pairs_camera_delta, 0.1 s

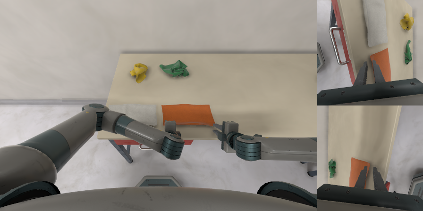R 311 124 715, 1 -9 100, -1 100 9, 22. L 51 121 715, 1 -8 100, 1 -100 -8, 20. Base. Head 0 55. Camera 1490, 0 -57 -82

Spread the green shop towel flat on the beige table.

R: position x=+2 y=-7 z=-5 rotation rx=-12.2 ry=+0.1 rz=+0.2 | L: position x=-3 y=-7 z=-4 rotation rx=-11.9 ry=-0.1 rz=-0.2 grip=+2 | base forward=+0 left=+0 turn_left=+0.0
